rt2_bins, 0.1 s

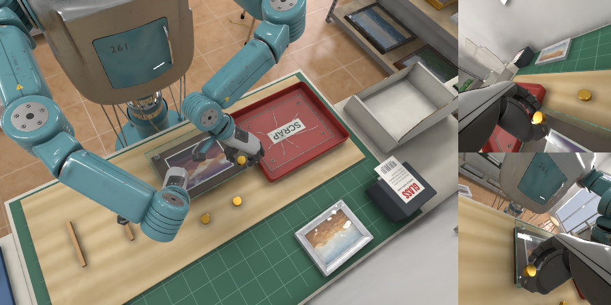R 528 -78 65, 0 0 -100, -80 60 0, 32, tips 15 24 125, 24 70 126, 6 70 125. L 525 113 64, 0 0 -100, -54 -84 0, 32, tips 15 -23 124, 24 -70 125, 6 -71 125. Base. Camera 770 -123 768, -36 28 -89, 51 86 6

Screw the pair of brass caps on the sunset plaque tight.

0 128 128 128 128 128 128 196 128 129 128 128 127 128 128 127 128 128 128 128 128 128 128 192 128 128 128 128 129 128 128 129 128 128 128 128
